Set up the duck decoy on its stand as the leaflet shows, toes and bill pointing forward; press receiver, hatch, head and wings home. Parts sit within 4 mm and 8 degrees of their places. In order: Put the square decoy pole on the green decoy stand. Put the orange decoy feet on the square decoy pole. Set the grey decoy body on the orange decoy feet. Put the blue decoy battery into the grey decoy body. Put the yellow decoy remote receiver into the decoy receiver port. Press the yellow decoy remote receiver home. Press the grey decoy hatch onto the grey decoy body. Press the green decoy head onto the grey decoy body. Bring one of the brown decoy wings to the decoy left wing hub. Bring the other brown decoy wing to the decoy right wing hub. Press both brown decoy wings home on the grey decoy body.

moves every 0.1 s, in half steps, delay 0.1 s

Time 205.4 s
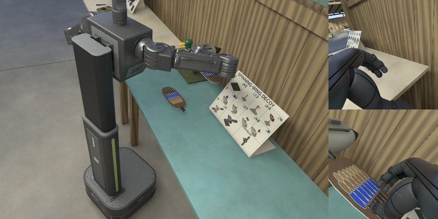C542 R578706582507596529579477557026t513520605i520558605m506558606r491534555l482533549e577645487 L471699668556579526503529404050t512493604i520430605m506430605r492466555l482467550e377686608

B494503484
B489506472
B485508462
B482510452
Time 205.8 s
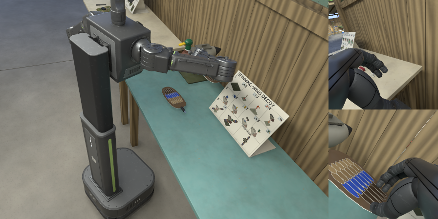C542 R578706570509596528583477550026t513520605i520558605m506558606r491534555l482533549e569645475 L479699664558579521495529405050t512493604i520430605m506430605r492466555l482467550e379686612

B479511443
B476513435
B474515430
B473516426
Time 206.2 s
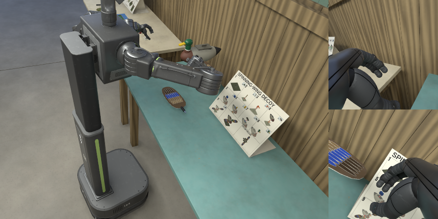C542 R575706542514596526591477534026t513520605i520558605m506558606r491534555l482533549e547645450 L495699653561579510477529407050t512493604i520430605m506430605r492466555l482467550e388686621

B472516424
B472516423
B472516424
B473516427
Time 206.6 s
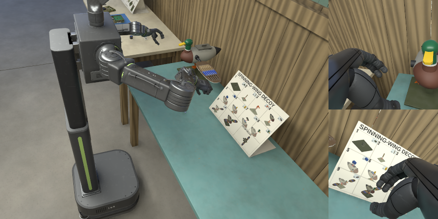C542 R563706509520596522597477511026t513520605i520558605m506558606r491534555l482533549e515645426 L511699636561579496456529415050t512493604i520430605m506430605r492466555l482467550e400686630

B475515432
B478513439
B480511447
B483509455
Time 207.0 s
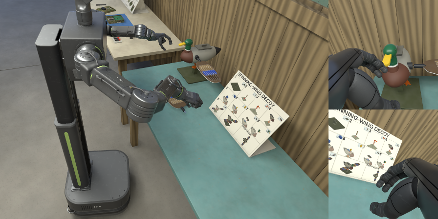C542 R548706485524596518597477493026t513520605i520558605m506558606r491534555l482533549e486645413 L521699620559579484441529425050t512493604i520430605m506430605r492466555l482467550e411686634

B487507465
B492504477
B496502489
hold
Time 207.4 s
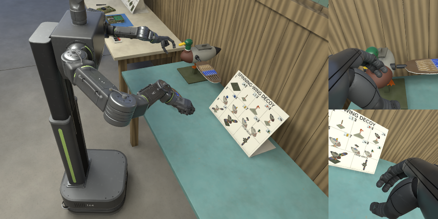C542 R540706476525596516596477485026t513520605i520558605m506558606r491534555l482533549e473645409 L524699612558579480435529430050t512493604i520430605m506430605r492466555l482467550e416686636

hold
hold
hold
L497500497t500498500i500501500m500501499
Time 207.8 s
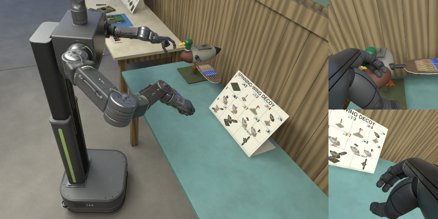C542 R541706476525596516596477485026t513520605i520558605m506558606r491534555l482533549e473645409 L524699612558579479435529430050t512493604i520430605m506430605r492466555l482467550e415686636

L503514484501500503500t500494500i500505500m500505499
L513530466502502505500m500505500
L522546444504506511500t500495500i500505500m500504500
L528558425506510516500t500496500i500505500m500504500
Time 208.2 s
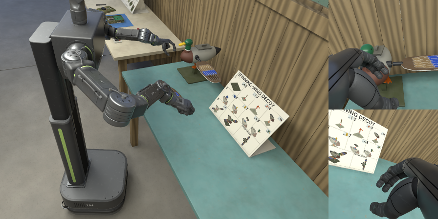C542 R541706476525596516596477485026t513520605i520558605m506558606r491534555l482533549e473645409 L527706606554582480433528431039t512487604i520435605m506435605r492466555l482467550e419690633

L534566412509512519500t500496500i500505500m500505500
L537570405510512522500t500496500
L538572399509512524500t500496500m500501500
L538574399511514524500t501482496i499509498m499507498r500500498l500500499
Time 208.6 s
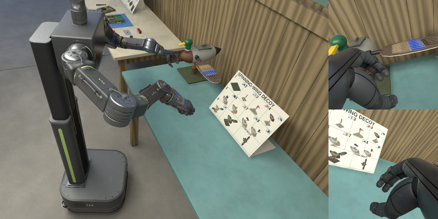C542 R541706476525596516596477485026t513520605i520558605m506558606r491534555l482533549e473645409 L533718591542589481426522437031t513483604i520439605m506439605r492466555l482467550e433700623

L539574399511514524500t500499500i500501500m500501500r500501500l500501500e578534427
L539576401509514524500t500503501i500498501m500500501r500500501e574526425
L538580403509512524500r500500501l500500501e571520422
L534582406509514524500i500498500
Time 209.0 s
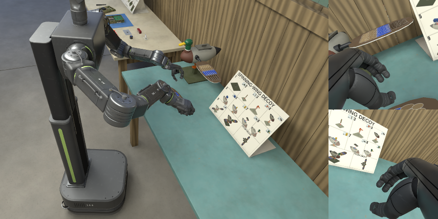C542 R541706476525596516596477485026t513520605i520558605m506558606r491534555l482533549e473645409 L540732573527595485418514445028t513481604i520440606m505440605r492466555l482468550e446705609

L535586410510514526500m500499500
L531586418510514526500
L527584433509512524500
L520578450508512521500
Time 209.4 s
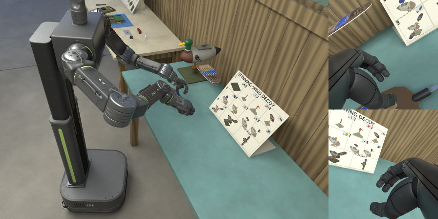C542 R541706476525596516596477485026t513520605i520558605m506558606r491534555l482533549e473645409 L546748558510599490412504453030t512482605i520440605m505439605r492466555l482467550e457706594

L511564470507508514500
L505548485503504508500
L501532494
L499516497
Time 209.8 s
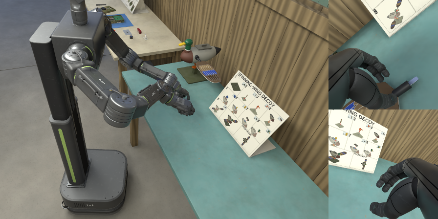C542 R541706476525596516596477485026t513520605i520558605m506558606r491534555l482533549e473645409 L548758553502600493410499456030t513482605i520440605m505439605r492466555l482467550e461706587

L498506499
hold
hold
hold
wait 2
